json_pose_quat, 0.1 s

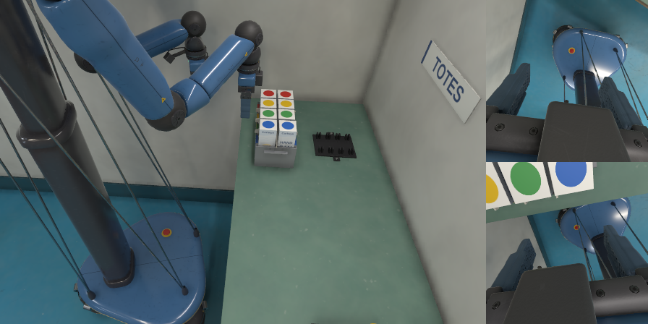R 433 73 218, 0 0 -100, -25 -97 0, 94. L 295 215 200, 0 0 -100, 0 -100 0, 94. Base. Camera 238 -764 806, 16 69 -70, 98 -20 3
{"right": {"position": [0.433, 0.073, 0.218], "rotation": [0.001, -0.992, 0.126, -0.001], "gripper": 0.094}, "left": {"position": [0.295, 0.215, 0.200], "rotation": [0.001, 1.000, -0.001, 0.000], "gripper": 0.094}, "base": [0.000, 0.000, 0.000]}

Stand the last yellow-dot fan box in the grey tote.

{"right": {"position": [0.412, 0.056, 0.220], "rotation": [-0.002, -0.992, 0.127, 0.002]}, "left": {"position": [0.295, 0.215, 0.199]}}
